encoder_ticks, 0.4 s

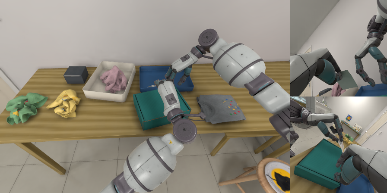R joints 79 39 -44 77 98 -89 -70, 768 -224 944, -1 8 -100, -13 99 8, 20, tips 22 37 153, 30 78 155, 6 78 154. L joints 43 1 -55 106 -79 -77 78, 690 -116 1001, 89 18 -42, -36 -30 -88, 0, tips 22 -49 152, 25 -64 155, 9 -56 79. Torso joints 473. Base. Head -5 46. Camera 200 -7 1436, 70 -6 -72, -8 -100 0
2943,2495,1544,2921,3167,1034,1252,20,22,37,153,30,78,155,6,78,154,2535,2056,1419,3250,1153,1173,2937,0,22,-49,152,25,-64,155,9,-56,79,473,0,0,2048,1995,2568

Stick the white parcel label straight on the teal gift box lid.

2942,2496,1545,2922,3167,1034,1251,20,22,38,152,30,78,154,6,78,155,2512,2056,1380,3181,1082,1154,3030,1,23,-57,150,27,-56,152,9,-56,79,473,0,0,2048,1996,2569
